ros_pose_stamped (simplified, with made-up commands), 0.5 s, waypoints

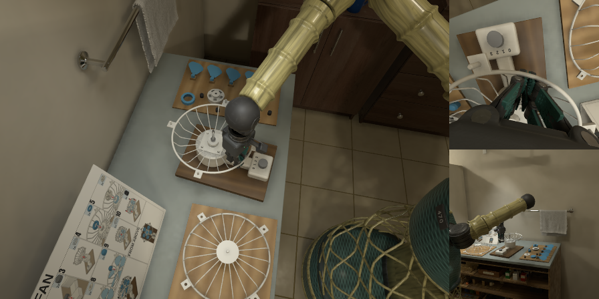R 725 -137 120, 0 0 -100, 57 82 0, 3. Base. Camera 721 311 939, 5 -50 -86, -99 -16 4
pose: {position: {x: 0.7253, y: -0.1365, z: 0.1197}, orientation: {x: 0.299, y: 0.954, z: 0.002, w: 0.001}}
gripper: {position: 0.0034}
base: {forward: 0.0000, left: 0.0000, turn_left: 0.000}

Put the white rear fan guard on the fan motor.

pose: {position: {x: 0.7254, y: -0.1371, z: 0.1182}, orientation: {x: 0.299, y: 0.954, z: 0.002, w: 0.003}}
gripper: {position: 0.0000}
base: {forward: 0.0001, left: 0.0000, turn_left: 0.000}
